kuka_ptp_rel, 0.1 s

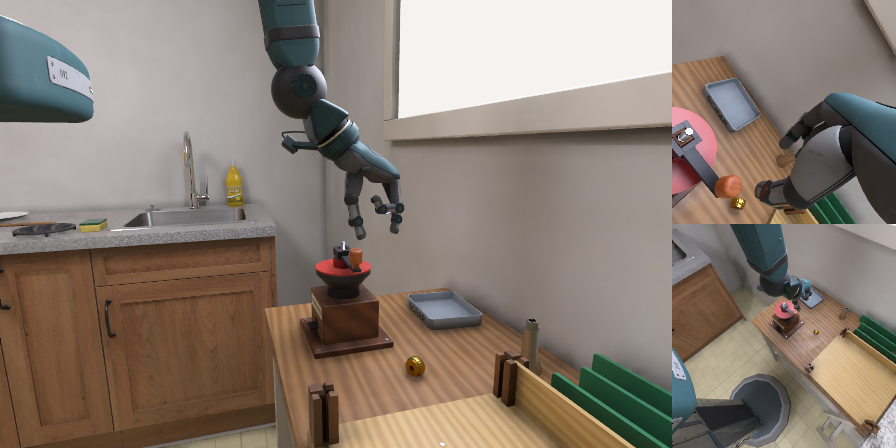R joints 4 49 123 -32 -11, 548 -23 1065, 5 -12 -99, 100 9 4, 28, tips 15 17 124, 15 77 125, 6 43 74. Torso joints 936. Base. Camera 271 -562 1189, 35 92 -19, 93 -36 -1

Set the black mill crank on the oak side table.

PTP_REL {A1 -1.82, A2 0.00, A3 1.11, A4 -0.98, A5 5.22}
